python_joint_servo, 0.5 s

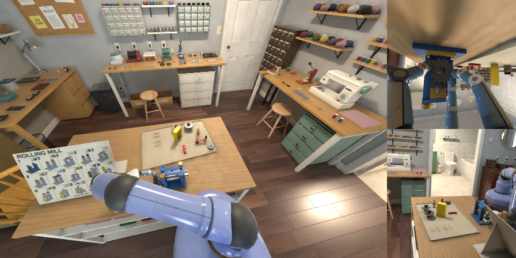R joints -71 70 -15 67 -23 90 83, 380 305 63, 21 -83 -53, 92 -2 40, 23, tips 0 -48 146, 6 2 147, -3 3 145. Torso joints 578. Base. Camera 20 137 784, 69 -12 -72, -17 -98 0
arm.servo_j([-1.233, 1.227, -0.264, 1.168, -0.397, 1.562, 1.453])
arm.gripper.move(0.023)
arm.move_thumb(0.000, -0.048, 0.146)
arm.move_index(0.006, 0.002, 0.147)
arm.move_middle(-0.003, 0.003, 0.145)
torso.move(0.578)
base.move(0.000, 0.000, 0.000)

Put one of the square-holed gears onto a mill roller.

arm.servo_j([-1.229, 1.211, -0.265, 1.211, -0.401, 1.542, 1.448])
arm.gripper.move(0.033)
arm.move_thumb(0.000, -0.024, 0.141)
arm.move_index(-0.023, -0.013, 0.122)
arm.move_middle(0.021, -0.012, 0.124)
